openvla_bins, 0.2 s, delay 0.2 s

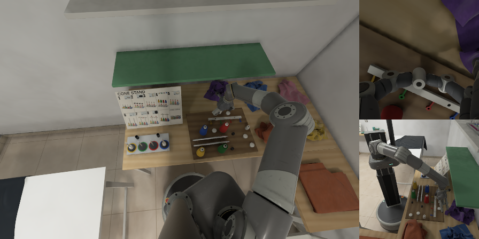R 312 -60 1070, -2 40 91, 86 -46 22, 19, tips 0 -22 157, 30 104 172, 0 20 160, -30 108 170. Base. Head 59 64. Camera 976, 0 -44 -90

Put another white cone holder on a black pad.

85 132 110 124 126 120 6 128 128 128 128 126 128 128 128 128 128 128 128 128 128 128 128 128
